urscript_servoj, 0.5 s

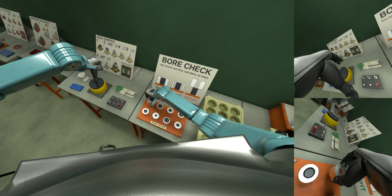R joints 26 12 -45 69 18 -45 13, 485 -75 955, 0 0 -100, 89 45 0, 42, tips 17 18 125, 22 75 125, 4 75 125. L joints 70 47 -79 107 43 -72 64, 509 205 1208, 0 0 -100, -100 0 0, 96, tips 15 12 123, 21 -106 124, 4 -106 125. Torso joints 579. Base. Camera 83 -8 1622, 53 -6 -85, -11 -99 0
servoj([0.4523, 0.2092, -0.7912, 1.2092, 0.3197, -0.7787, 0.2231]) # right
rq_move(144) # right
set_thumb([0.017, 0.018, 0.125]) # right
set_index([0.022, 0.075, 0.125]) # right
set_middle([0.004, 0.075, 0.125]) # right
servoj([1.2226, 0.8275, -1.3703, 1.8755, 0.7534, -1.2599, 1.1123]) # left
rq_move(0) # left
set_thumb([0.015, 0.012, 0.123]) # left
set_index([0.021, -0.106, 0.124]) # left
set_middle([0.004, -0.106, 0.125]) # left
set_torso([0.579])
set_base([0.000, 0.000, 0.0000])

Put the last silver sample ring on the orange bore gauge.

servoj([0.4635, 0.1894, -0.7951, 1.1238, 0.3317, -0.7158, 0.2014]) # right
rq_move(183) # right
set_thumb([0.019, 0.058, 0.111]) # right
set_index([0.020, 0.048, 0.117]) # right
set_middle([0.005, 0.060, 0.120]) # right
servoj([1.2222, 0.8285, -1.3701, 1.8768, 0.7531, -1.2597, 1.1129]) # left
set_base([0.000, 0.000, 0.0001])
